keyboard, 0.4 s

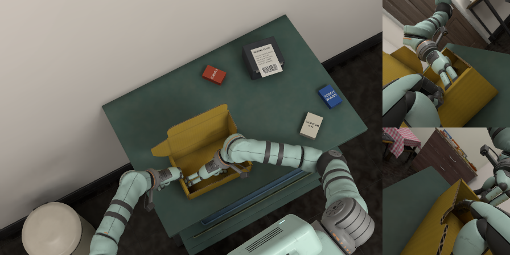R -36 1682 466, -10 99 -3, -93 -10 -36, 81, tips 13 -31 89, 18 109 90, 3 109 92. L -128 1640 457, 19 97 13, -86 23 -46, 53, tips 13 31 89, 17 -35 53, 4 -33 54. Base. Camera 2469, -5 93 36, 100 5 0

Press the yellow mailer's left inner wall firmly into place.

R> d12 r2 w18 e8 l1 L> middle 2 0 -2
